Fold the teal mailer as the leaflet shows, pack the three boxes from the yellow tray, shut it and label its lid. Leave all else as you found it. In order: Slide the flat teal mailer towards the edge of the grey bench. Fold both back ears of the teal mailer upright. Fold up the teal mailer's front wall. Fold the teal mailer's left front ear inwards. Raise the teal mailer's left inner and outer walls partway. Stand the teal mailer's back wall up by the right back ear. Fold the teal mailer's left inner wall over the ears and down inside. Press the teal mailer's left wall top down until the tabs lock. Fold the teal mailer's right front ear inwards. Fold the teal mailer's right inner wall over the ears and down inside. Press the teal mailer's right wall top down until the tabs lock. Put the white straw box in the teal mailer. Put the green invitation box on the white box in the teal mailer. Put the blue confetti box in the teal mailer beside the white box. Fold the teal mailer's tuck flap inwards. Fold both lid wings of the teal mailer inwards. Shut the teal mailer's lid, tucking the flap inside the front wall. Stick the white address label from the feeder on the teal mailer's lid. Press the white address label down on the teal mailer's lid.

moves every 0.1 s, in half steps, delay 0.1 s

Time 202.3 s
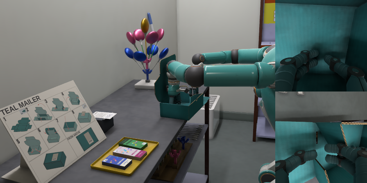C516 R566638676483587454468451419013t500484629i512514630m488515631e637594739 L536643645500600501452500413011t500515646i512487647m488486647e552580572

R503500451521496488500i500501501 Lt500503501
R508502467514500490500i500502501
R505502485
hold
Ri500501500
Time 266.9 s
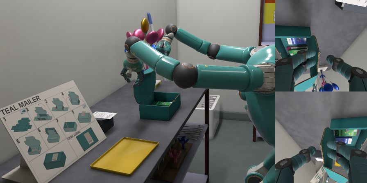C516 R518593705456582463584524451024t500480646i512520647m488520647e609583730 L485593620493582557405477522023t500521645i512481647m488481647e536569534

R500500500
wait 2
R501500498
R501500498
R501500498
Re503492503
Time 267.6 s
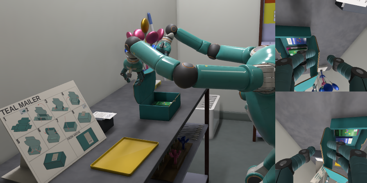C516 R518593704455581463584523451024t500479646i512520647m488520647e609583731 L485593620493582557405477522024t500521645i512480647m488480647e536569534

Le500496500
hold
hold
R495510494t500502500i500498500m500498500 L503510505t500499500i500502500m500502500
R490518491501498498500t500503499i500497499m500497499 L505518512t500498499m500502499
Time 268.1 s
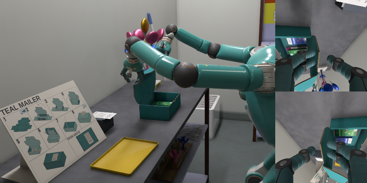C516 R518593704455581463584523451024t500479646i512520647m488520647e609582731 L485593620493582557405477522024t500521645i512480647m488480647e536569534

R489524488t500508497i500493498m500494498 L506524514501502498500t500493498i500506498m500506498
R492522487498498499500t500505500i500495500m500495500 L507524513t500496500i500505500m500505500
R491522489498498499500 L505520512
R492518491t500498501i500501501m500501501 L505518510t500498502i500503501m500503501
R496512492501500498500t500505498i500495498m500495498 L505514506499498497500t500497501i500504500m500504500
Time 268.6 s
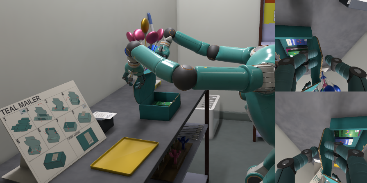C516 R516599701457582461585522452012t500485645i512515647m488514647e607585729 L486599624494582557405477522014t500517645i512485646m488486646e535572535

R501504496499504496500t500504500i500495500m500495500 L504506501499496496500t500496500i500505500m500505500
R503500499m500496500 L504500501499494497500t500495500i500505500m500505500
R504500499499506497500t500502501i500497501m500497501 L504498499499492497500t500495500i500505500m500505500
R510502495496518492500t500503500i500496500m500496500 L509498499499484491500t500495500i500505500m500505500e505486491
R514502490491528489500t500504500i500495500m500495500 L518502497498474485500t500499500i500501500m500501500
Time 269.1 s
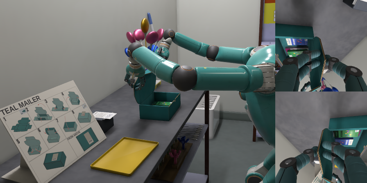C516 R516600700458583463583519448004t500489645i512510647m488510647e607585730 L488600624494582556403481517002t500511646i512492647m488492647e536571534

R516502488490532486500t500499500i500495500m500500499 L521502498499470483500t500494497i500504498m500505498
R515502486490532486500t500505498i500497498m500497498 L521504500499468483500t500488494i500507496m500509495
R513504485487530488500t500511495i500495497m500492497 L518502502501468484500t500485492i500509495m500511495
R511504485485530489500t500516492i500492495m500489495 L518502503505470483500m500511495
R509502484484532491500m500489496 L518504508508470482500t500486493i500507497m500512495
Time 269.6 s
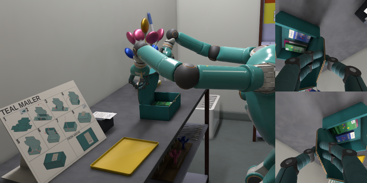C516 R520600697457584466565503424000t500490645i512504645m488509646e610586731 L493601624491584554401497488000t500510645i512496645m488492646e537569530

R508504482483532493500t500514493 L518504510508470482500
R506504481483530495500 L517504512508470482500
R504506480481530494500 L517506514509470484500
R502508480480530498500 L516508516515470486500
R503508478479528502500 L516510516517472486500e507502479
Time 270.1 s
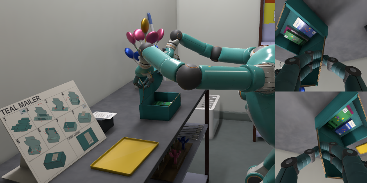C516 R522601693452581466540486409000t500491644i512505645m488507646e614588734 L497601625487581558409514460000t500509644i512495645m488493646e538570526

R503510478478528504500 L514510515519472487500e509498480
R500510479480530504500t500512495i500490496 L514510517518472489500t500488495i500510496
R498512480481528509500 L514512517521474492500
R498514479479526512500 L512514514522474496500
R500516479480526517500e532524512 L512516514525474500500
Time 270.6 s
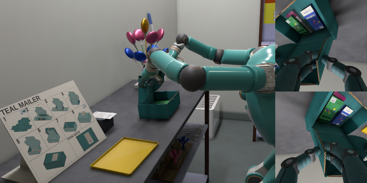C516 R523602688439572467515470406000t500492644i512507646m488508646e620594736 L501602629478571567425531442000t500508644i512493646m488493647e541570520

R502516482483524520500i500488494 L514516515526476504500i500512494
R503520482488518524500 L517520512524482510500
R505524483494514525500 L517524507522488515500
R511530487503508530500 L518530503519496525500t500489496i500514493m500512494
R516534490510502535500 L519532500516500530500
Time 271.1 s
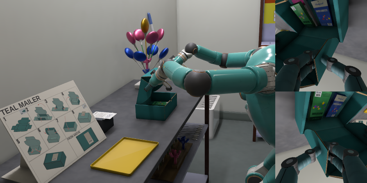C516 R525606684420553473505462408000t500493644i512508646m488508647e630603739 L505606631460552575433538437000t500508644i512492647m488493647e544575513

R518536491514498534500t500510496i500486493m500489495 L518534497513502533500
R515536492515496532500 L516534497510504535500
R513536493516496530500 L514534496508506534500
R512532495517496526500 L512530495507504530500
R507520498 L509518499505502518500
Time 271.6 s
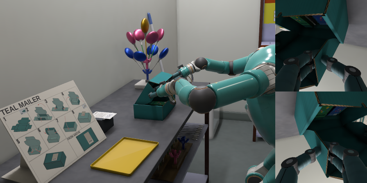C516 R529614682407531478516478404000t500492644i512508646m488508647e642616738 L509614629448531580422522441000t500508644i512492647m488493647e547591508

R501510498503498505500
Lt500490496i500516492
hold
Rt500507497i500489495m500491496
Rt500502499i500496498m500497499
Rt500499500i500501500m500501500
Rt500498500i500502500m500502500
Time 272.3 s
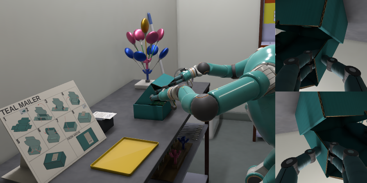C516 R530615682406527478517481403000t500492644i512508646m488509647e643618738 L510615629447527580421519441000t500508644i512492647m488493647e548592508

Rt500497500i500503500m500503500 L499500504499502502500
Rt500496500i500504499m500504499
Rt500497500i500503500m500504500 Lt500491497m500513494
Rt500497500
Ri500501500
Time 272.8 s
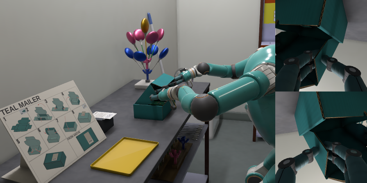C516 R530615682406527478518481403009t500487644i512513646m488513647e643618738 L509615629447527580421519442000t500508644i512492647m488493647e548592508

hold
R503500499t500496501i500504500m500504500
R521500494502498501500t500494502
R538502493503494499500t500491502i500506500m500505500
R545502504505490497500t500492501i500505500m500504500
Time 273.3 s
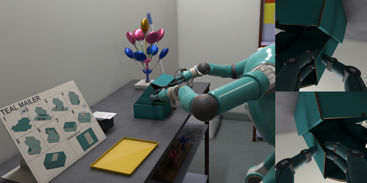C516 R533616681407527477519482403018t500481645i512516646m488517647e646616739 L509615629447527580421518442000t500508644i512493646m488492647e548592508

R542500520508484496500i500505500m500505500
R533498534515484492500t500498500i500505500m500504500
R525496541520486490500t500499500i500505500m500505500
R514490534521484488500t500499500i500504500m500504500 L500502500
R505482525517482486500
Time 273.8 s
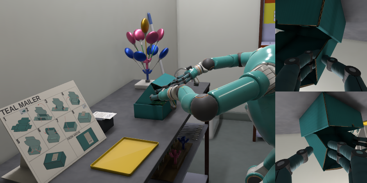C516 R542615687413537469531493405032t500475646i512523646m488523647e657591746 L509615629447527580421518442000t500508644i512493646m488492647e548592508

R495482515512480487500
R491486508506478487500 Lt500491497i500515492m500514493
R489488501505474485500t500497500i500503500m500503500
R487484496505470483500
R484480491503466482500i500503500
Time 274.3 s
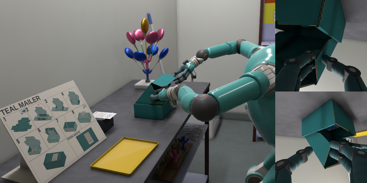C516 R541611690426551456549496413037t500473646i512526646m488526647e651580746 L510615629447527580421518442000t500508645i512493646m488492647e548593508

R483478488503466482500
R480476490505466483500t500497500i500504500m500504500
R478476489506466481500
R478476489506468481500
R478476491505468483500 Li500516491m500514492
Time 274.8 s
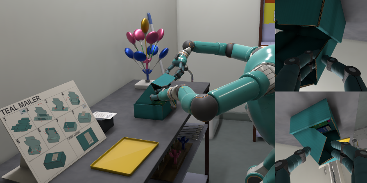C516 R536605687453564439573489433045t500469646i512531647m488531647e631585742 L510615629447527580421518442000t500508645i512493646m488492647e548593508

R478476491505468483500t500495500i500505500m500505500
R476476488506468481500m500506500
R478478489506470481500
R478478491505470483500m500502500
R483482495507474485500
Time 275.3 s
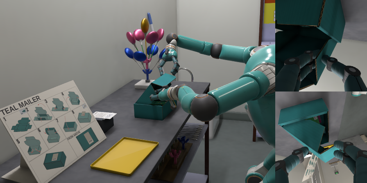C516 R531598684485572432587478457054t500464646i512535646m488536647e607581730 L510615629447527580421518442000t500508645i512493646m488492647e548593508

hold
R498500499
hold
hold
hold
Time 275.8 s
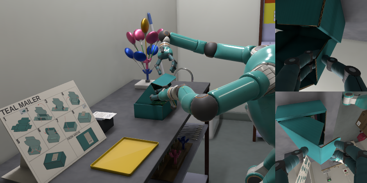C516 R530597683494574433590474464055t500464646i512535646m488536647e603579726 L510615629447527580421518442000t500508645i512493646m488492647e548593508

hold
R499500502
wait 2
R500502475498504499500
R497504451499508497500 Lt500492497m500514493
R490506446e494498494 Lt500493497i500515491m500513493
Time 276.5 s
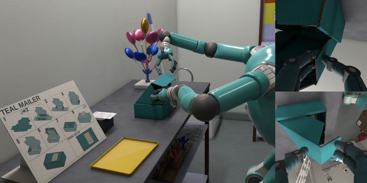C516 R529597680493574433589474462055t500464646i512535646m488536647e603580726 L510615629447527580421518442000t500508645i512493646m488492647e548593508

R483510455e486502485 Lt500495498i500511494m500510495
R488516473e492506491 Lt500498499i500504498m500503498
R495518490e502506501 Lt500501500i500499500m500499500
R500514500e502512501 Lt500502500i500498500m500498500
Re502504501 L503500499
